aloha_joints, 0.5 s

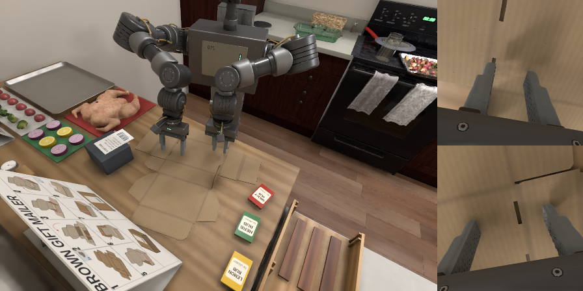R joints 114 6 -117 85 -66 16 -7, 598 -80 28, 16 -2 -99, -7 -100 0, 72. L joints 116 9 -117 91 -67 25 -13, 550 97 39, 0 0 -100, -7 -100 0, 33. Torso joints 607. Base. Camera 1123 196 642, -69 -13 -71, -24 97 6
[2.026, 0.158, -2.038, 1.587, -1.171, 0.439, -0.229, 0.30, 1.982, 0.097, -2.044, 1.479, -1.160, 0.282, -0.124, 0.65, 0.607, 0.000, 0.000, 0.000]

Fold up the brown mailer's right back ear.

[1.988, 0.135, -2.126, 1.386, -1.144, 0.459, -0.398, 0.99, 2.017, 0.291, -2.133, 1.590, -1.056, 0.057, -0.215, 0.00, 0.606, 0.000, 0.000, 0.000]
